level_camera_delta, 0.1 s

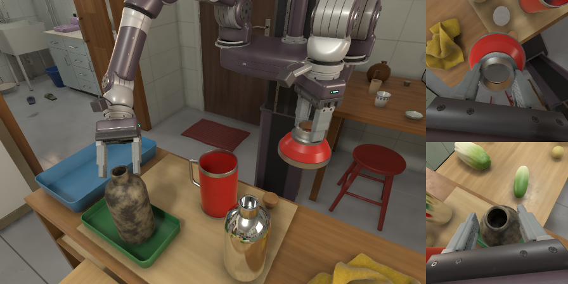R -228 383 437, 10 64 -76, -99 0 -12, 66. L 208 298 473, 0 100 0, -23 0 97, 53. Base. Camera 627, -1 57 82, 100 2 0

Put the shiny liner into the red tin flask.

R504476511500499500500 L500500500500500500490 B500500500
